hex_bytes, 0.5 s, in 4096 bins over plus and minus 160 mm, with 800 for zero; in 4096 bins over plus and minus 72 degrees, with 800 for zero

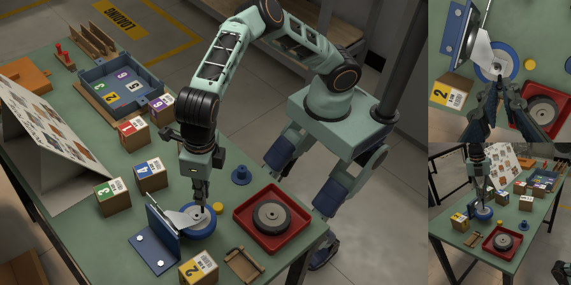R -22 850 593, 1 100 0, 25 -1 97, 10. Base. Camera 1025, 1 75 66, 100 -1 0

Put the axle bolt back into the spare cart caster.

8417E480480B801807FFF800800800
